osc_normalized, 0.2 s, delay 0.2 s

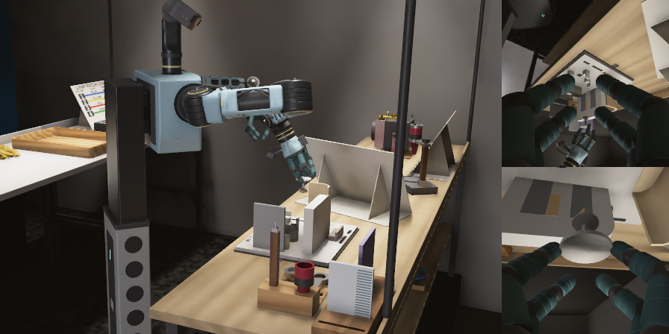R 454 -182 198, 40 -31 -86, 61 79 0, 44, tips 18 -30 131, 19 31 131, -19 19 129, -19 -18 129. L 493 290 234, -6 -58 -81, 99 -11 0, 19, tips 19 17 131, 19 -18 131, -19 -17 131, -19 17 131. Base. Camera -507 -1963 743, 38 89 -25, 92 -39 2

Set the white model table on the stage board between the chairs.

[-0.020, 0.188, -0.232, 0.002, -0.007, 0.225, 0.47, 0.000, 0.011, -0.004, 0.000, -0.012, -0.007, 0.000, 0.000, 0.000, 0.000, 0.000, 0.000, 0.000, 0.002, -0.001, 0.000, 0.000, 0.000, 0.66, 0.000, 0.000, 0.000, 0.000, 0.000, 0.000, 0.000, 0.000, 0.000, 0.000, 0.000, 0.000, 0.000, 0.000, 0.000]
